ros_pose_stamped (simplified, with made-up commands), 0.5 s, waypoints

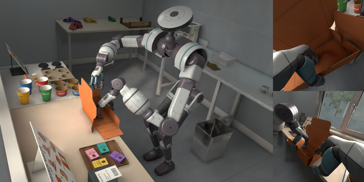R 600 -187 872, 4 42 -90, 85 45 25, 48, tips 21 24 154, 30 91 154, 6 92 155. L 632 23 781, -20 -1 -98, -98 0 20, 61, tips 21 -17 154, 29 -100 154, 6 -98 154. Base. Camera 1297 1310 1784, -50 -72 -48, -85 52 11
right_pose: {position: {x: 0.5995, y: -0.1871, z: 0.8717}, orientation: {x: -0.483, y: -0.848, z: -0.199, w: 0.090}}
right_gripper: {position: 0.0476}
right_thumb: {thumb_x: 0.0214, thumb_y: 0.0238, thumb_z: 0.1536}
right_index: {index_x: 0.0301, index_y: 0.0914, index_z: 0.1544}
right_middle: {middle_x: 0.0056, middle_y: 0.0923, middle_z: 0.1546}
left_pose: {position: {x: 0.6324, y: 0.0226, z: 0.7808}, orientation: {x: 0.702, y: -0.705, z: -0.069, w: 0.076}}
left_gripper: {position: 0.0610}
left_thumb: {thumb_x: 0.0212, thumb_y: -0.0174, thumb_z: 0.1537}
left_index: {index_x: 0.0288, index_y: -0.0997, index_z: 0.1541}
left_middle: {middle_x: 0.0058, middle_y: -0.0980, middle_z: 0.1541}
base: {forward: 0.0000, left: 0.0000, turn_left: 0.000}

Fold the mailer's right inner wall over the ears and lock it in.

right_pose: {position: {x: 0.6214, y: -0.1538, z: 0.8710}, orientation: {x: -0.331, y: -0.920, z: -0.208, w: 0.003}}
right_gripper: {position: 0.0483}
right_thumb: {thumb_x: 0.0213, thumb_y: 0.0239, thumb_z: 0.1537}
right_index: {index_x: 0.0291, index_y: 0.0923, index_z: 0.1545}
right_middle: {middle_x: 0.0060, middle_y: 0.0919, middle_z: 0.1544}
left_pose: {position: {x: 0.6287, y: 0.0220, z: 0.7684}, orientation: {x: 0.697, y: -0.706, z: -0.088, w: 0.088}}
left_gripper: {position: 0.0604}
left_thumb: {thumb_x: 0.0211, thumb_y: -0.0185, thumb_z: 0.1537}
left_index: {index_x: 0.0298, index_y: -0.1006, index_z: 0.1549}
left_middle: {middle_x: 0.0057, middle_y: -0.0979, middle_z: 0.1541}
base: {forward: 0.0001, left: 0.0000, turn_left: 0.001}
